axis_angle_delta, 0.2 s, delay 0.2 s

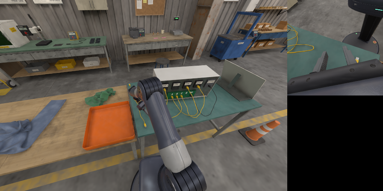R 465 92 124, -49 -62 -61, -80 60 2, 45. Base. Head 0 45. Camera 23 154 760, 71 0 -70, 0 -100 0

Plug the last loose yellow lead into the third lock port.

position: -1.3 2.7 -2.3; rotation: -0.07 0.03 -1.00 17.8; gripper: 4.8
base: 0.0 0.0 0.0
head: 0.1 0.0
